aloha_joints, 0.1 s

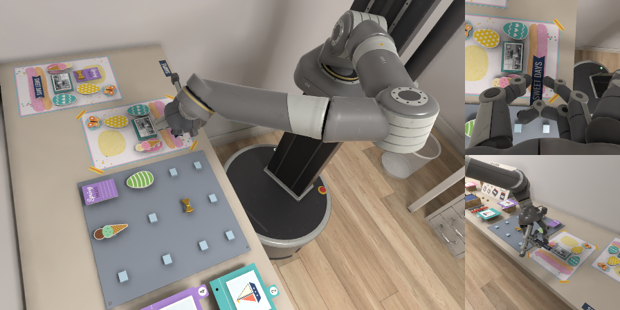R joints -43 77 -76 113 40 62 126, 489 -230 898, -19 -47 -86, -94 33 3, 20, tips 0 -33 176, 30 126 155, 0 10 176, -30 -25 119. Torso joints 789. Camera 916 242 1631, -52 -31 -80, -69 70 18
[-0.755, 1.352, -1.333, 1.980, 0.705, 1.088, 2.204, 0.13, 0.000, -0.033, 0.176, 0.030, 0.126, 0.155, 0.000, 0.010, 0.176, -0.030, -0.025, 0.119, 0.789]

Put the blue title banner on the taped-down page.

[-0.660, 1.359, -1.309, 1.971, 0.758, 1.016, 2.141, 0.03, 0.000, -0.029, 0.175, 0.030, 0.126, 0.155, 0.000, 0.005, 0.174, -0.030, -0.025, 0.119, 0.789]
